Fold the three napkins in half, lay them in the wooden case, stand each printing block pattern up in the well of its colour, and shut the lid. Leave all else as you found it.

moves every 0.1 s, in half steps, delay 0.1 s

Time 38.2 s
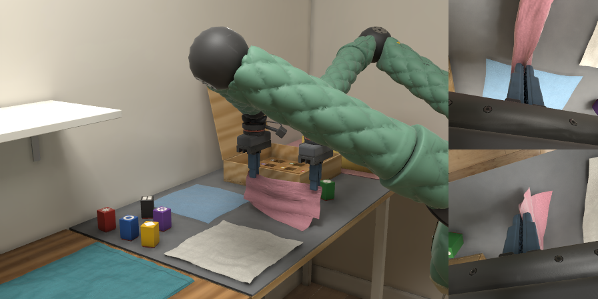C515 R557619581500600500438500422002e624527680 L517619611500600500438500422002e496522493

R502486506 L500484507
hold
hold
hold
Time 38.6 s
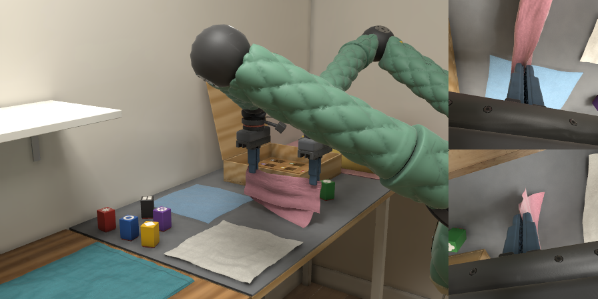C515 R557617582500600500438500422002e626527681 L517617612500600500438500422002e497521493

hold
L504496499
hold
hold
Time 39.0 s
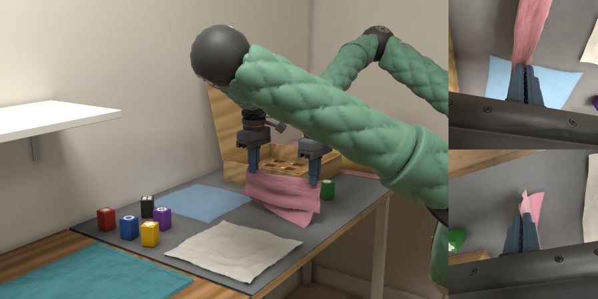C515 R557617582500600500438500422002e626527681 L517617612500600500438500422002e497521493

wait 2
R492478519 L491478517500498500500
R481458537500498500500 L481458537
R474442555 L477442555e508496547
R473436563500498500500 L473436566500498500500e512494559
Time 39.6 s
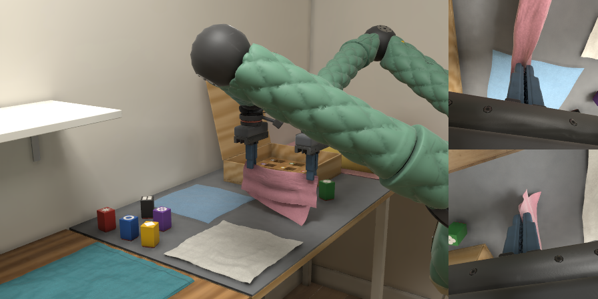C515 R555613586500600500438500422002e629527682 L515613616500600500438500421002e497521496

R471436570 L471436570e513496563
R472442572 L472442572
R475456569e529508518 L475454569
R478462570e528510517 L478462570
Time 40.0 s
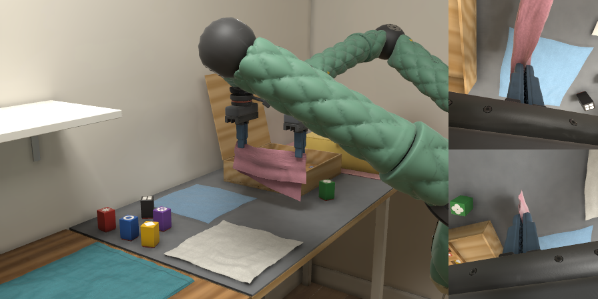C515 R548599602500600500439500421002e640526687 L508599632501600500439500421002e501518509

R480466573e526512518 L480468573
R482468575e523516517 L482470575
R486472574e521516517 L484470575
R489476571e521518517 L489476571
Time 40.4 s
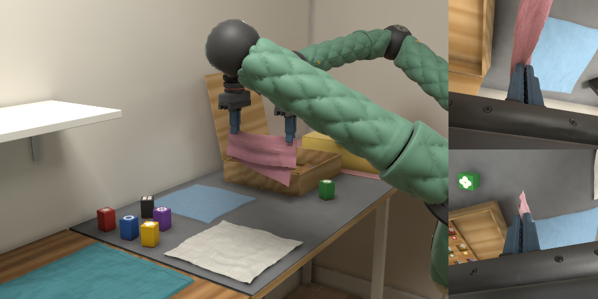C515 R544593615500600500439500421002e645526690 L504594645501600500439500421002e504519520

R494482565 L496482564
R499488558 L499488558
R506494554 L504494555
R511500550 L509502548
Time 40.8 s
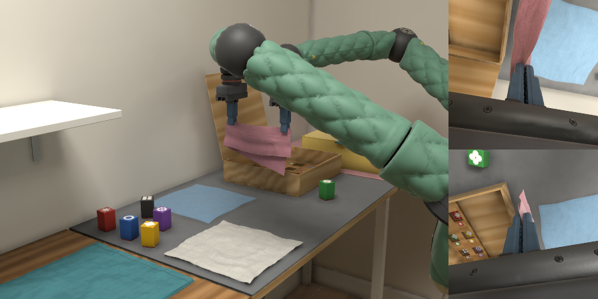C515 R542590630500600500439500421002e651529693 L503590660501600500439500421002e509522533

R514506547e522520516 L514506547
R515510546e524518515 L515506546
R515510539 L516510538
R515514529 L515516529
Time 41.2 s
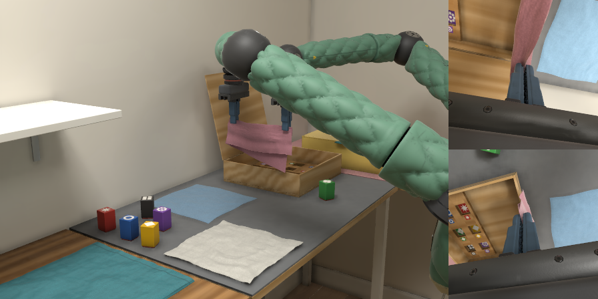C515 R545592641500600500439500421002e658532696 L505591671501600500439500421002e512525544

R512524519 L513526520e512526541
R510536513 L511534511
R509544508 L509540508
R510548507 L508548507
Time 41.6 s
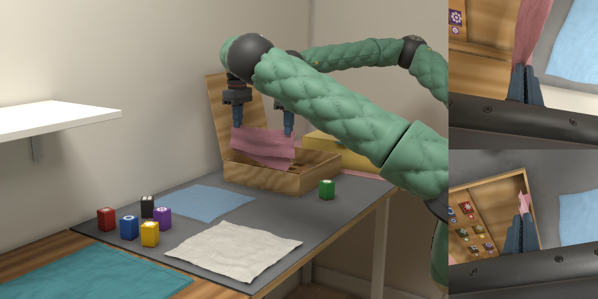C515 R547597646500600500439500421002e662536699 L508597676500600500439500421002e514527549

R508542507 L508546507
R508538507e498522507 L508538507
R508534507 L510534507
R512534509 L510534507
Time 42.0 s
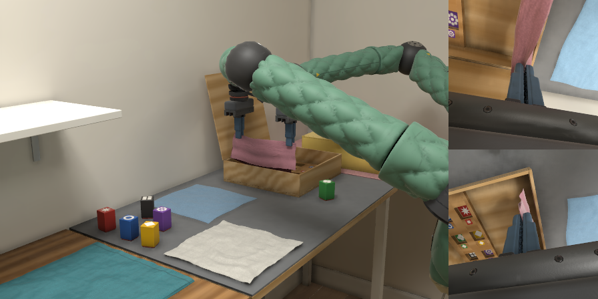C515 R549608649500600500439500421002e664541701 L510608679500600500439500421002e514533553

R513538513 L513538513e509534538
R517544519 L516542521
R521546524 L522546526
R523546527 L525548526
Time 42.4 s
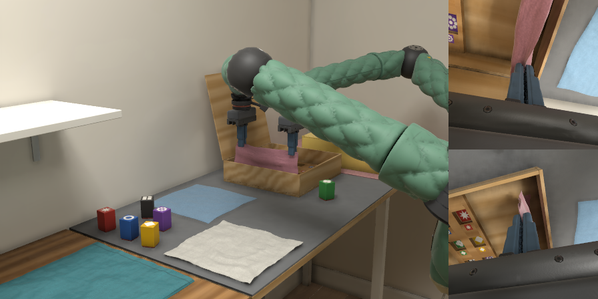C515 R552616652500600500439500421002e666545703 L512615682500600500439500421002e515536556

R522542526e520530513 L522542526
R521538524e517524509 L521536524501500502500
R522532526 L521534524
R522532526 L521532524
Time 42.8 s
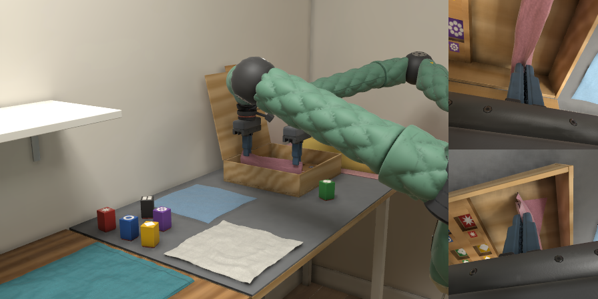C515 R556625658500600500439500421002e671550706 L517625688500600500439500421002e517542563

R521530524 L522530526
R521530524 L521530524
R520526523 L521526524
R520522523 L519520521
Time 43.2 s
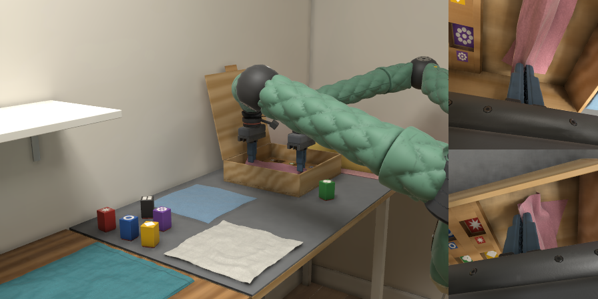C515 R561633664500600500439500421002e677555707 L521633694500600500439500421002e521548569

R520520523 L520520520
R519518521 L517518519e527536542
R517516519 L517516519
R516512518e510512503 L516512518
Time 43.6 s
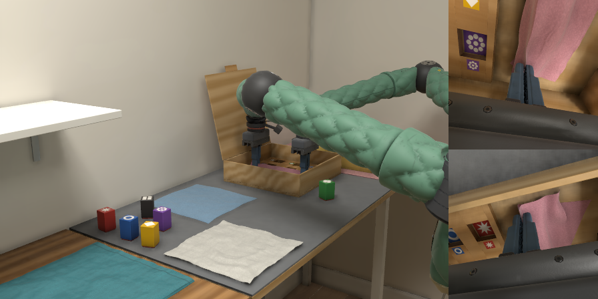C515 R565638669500600500439500421002e682558709 L525638699500600500439500421002e524552575

R514508515e510510503 L517508515
R513506513e510510503 L513506513
R511504511 L511504511
R509502508 L508502507
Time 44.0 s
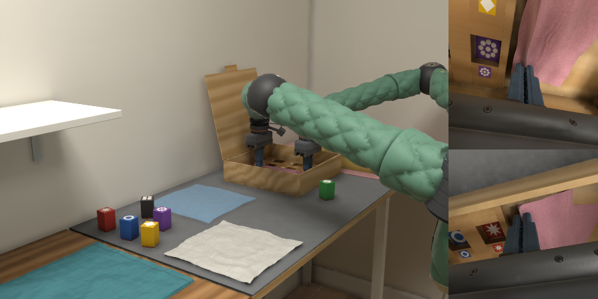C515 R568640673500600500439500421002e686559709 L528640703500600500439500421002e527554579

L505500504
hold
L500496497
hold
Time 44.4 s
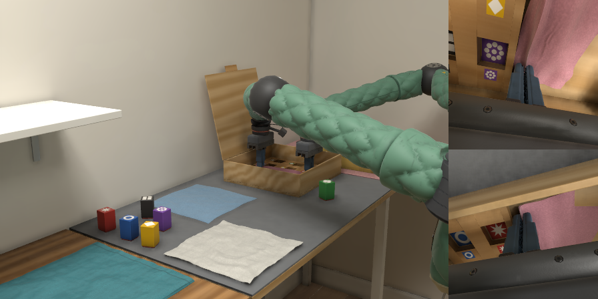C515 R569641674500600500439500421002e687560709 L529641705500600500439500421002e529555580

hold
hold
L499496496
L501496494
hold
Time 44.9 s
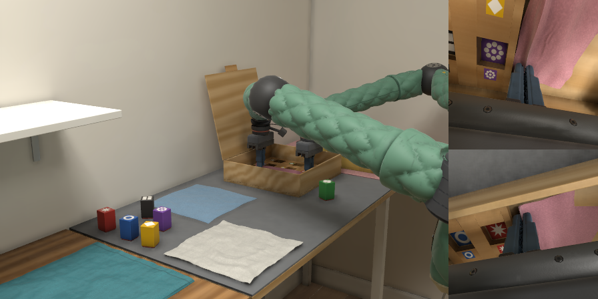C515 R569641674500600500439500421002e687560709 L529641704500600500439500421002e529555580

hold
hold
R499490496 L496488491
R497482492 L489478483
R494472489 L483468475
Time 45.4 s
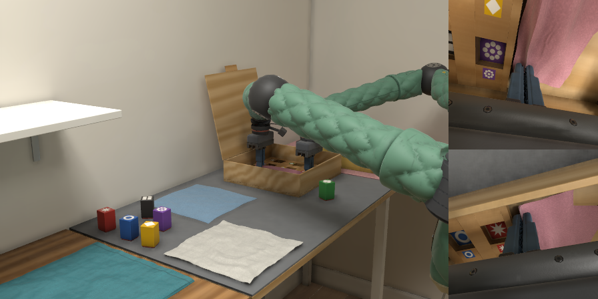C515 R569640674500600500439500421002e687560709 L529640703500600500439500421002e528555579

R490468487 L481464469
R489468486 L479462466
R488466484 L475462464
R485462481e476484495 L474462459
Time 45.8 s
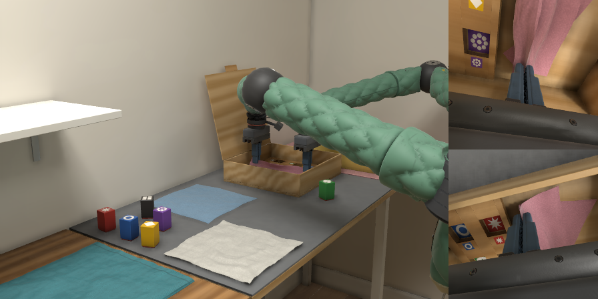C515 R567634672500600500439500421002e686558709 L524633697500600501439500421002e524549573

R483458478 L470460455e482486476
R479456473 L467458450e481482472
R477458470 L465460448
R478466471 L466468453
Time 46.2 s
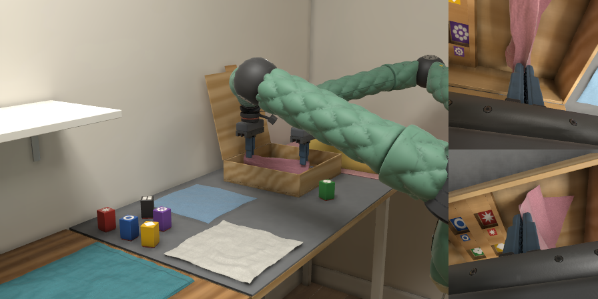C515 R562625666500600500439500421002e680552707 L517625687500600501439500421002e517541562

R479474473 L472476456
R482484476 L476488463
R486492478 L481494469
R489498483 L487498477
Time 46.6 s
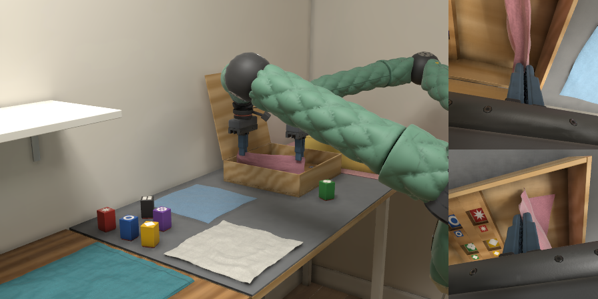C515 R558622662500600500439500421002e676550706 L512622680500600500439500421002e513539556

R493500488 L491500485
R499504496 L498506494
R505512504 L505514504
R513522513 L511524511
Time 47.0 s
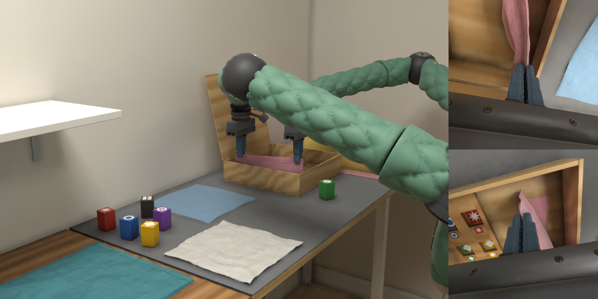C515 R557624661500600500439500421002e674551706 L511624678500600500439500421002e511539554

R516532518e509520506 L515532519e515534539
R519536521e509520506 L517536522
R519534521 L520534523
R521536524 L521534524
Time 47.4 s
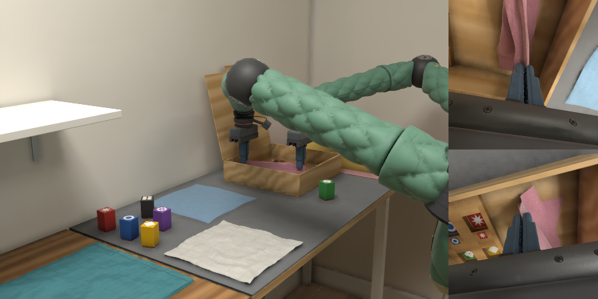C515 R561630665500600500439500421002e677553707 L514631683500600500439500421002e513542558

R522536526 L521534527
R523532527 L523532527
R522526526 L521528524
R517518519 L517516519
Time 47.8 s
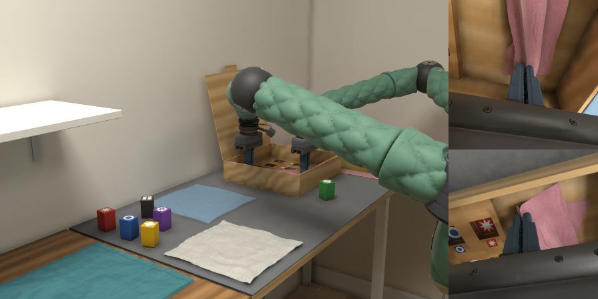C515 R566639672500600500439500421002e684559709 L518639689500600500439500421002e517549566

R514510515 L513512513
R510504510 L507506510
R506504505 L506504505
R504502502 L504500502
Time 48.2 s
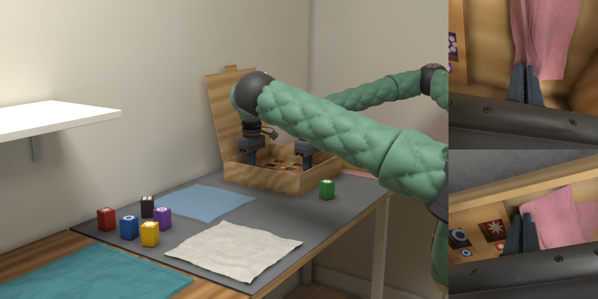C515 R568641675500600500439500421002e687561709 L521641692500600500439500421002e519551569

hold
R500496497
L500496497
hold
R499490496e490498500 L499494496
R496476491e486490498 L498486494
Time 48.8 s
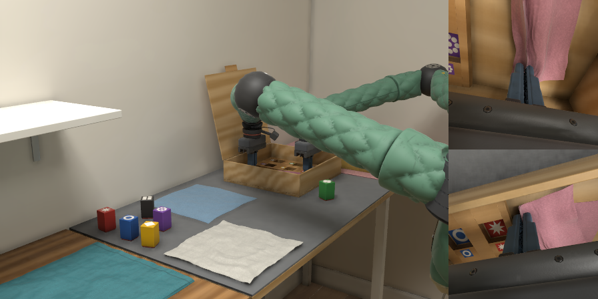C515 R568641675500600500439500421002e687561709 L521641692500600500439500421002e519551569

R491458484e482484496 L494476489
R486444478e475478494 L492466486
R482434473e472478493 L491460484
R481434472e472478493 L491460484
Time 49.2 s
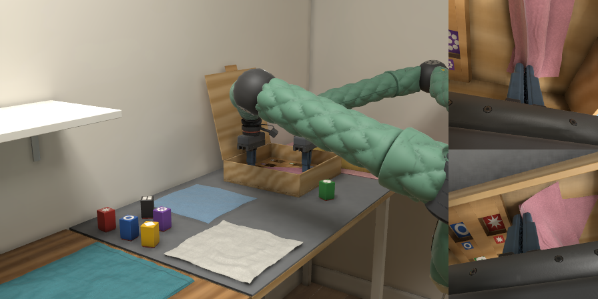C515 R566634672500600500439500421002e685556708 L520638691500600500439500421002e518549567

R480438470 L491462484
R478440469 L489460483
R476442465 L488460481e502492499
R475442464 L487458480
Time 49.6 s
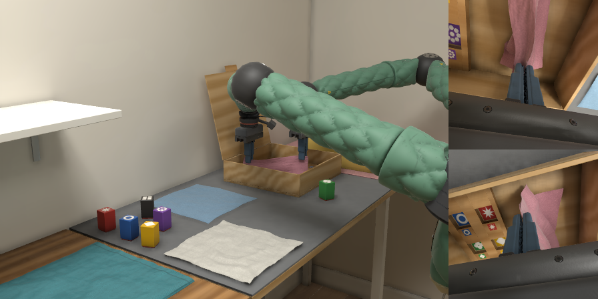C515 R562621667500600500439500421002e680550707 L518630688500600500439500421002e517544563

R472440461 L487454480
R472442461e456472486 L486456478
R472446461 L487460480
R472450463 L488462481
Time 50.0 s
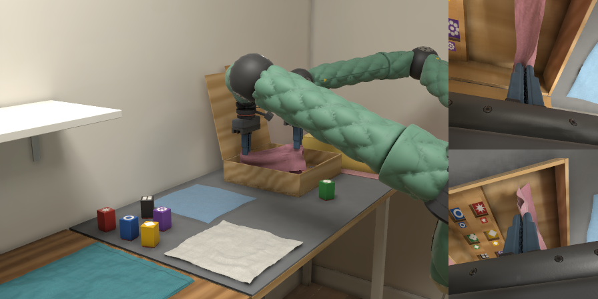C515 R556610659500600500439500421002e673544704 L515622684500600500439500421002e515539559

R477460467 L489466483
R482466473 L492472486
R488476481 L494480489
R494486489
